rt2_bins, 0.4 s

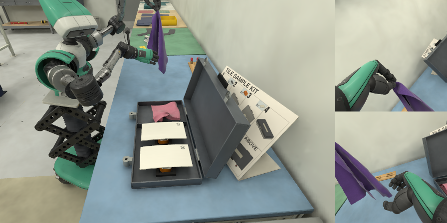R 501 18 224, 20 84 -50, 97 -23 0, 44, tips 15 17 125, 21 76 126, 4 76 125, -13 77 122, -28 79 109. L 550 134 457, 52 -25 -82, -74 35 -58, 0, tips 15 -40 124, 22 -52 126, 7 -48 125, -12 -47 122, -28 -49 109. Base. Camera 516 -1112 627, 6 81 -58, 100 -8 0

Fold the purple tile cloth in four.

0 124 146 126 129 126 118 137 128 128 128 128 128 128 128 128 128 128 128 128 128 128 128 128 128 128 128 128 128 255 128 128 128 128 128 128 128 128 128 128 128 128 128 128 128 128 128 128
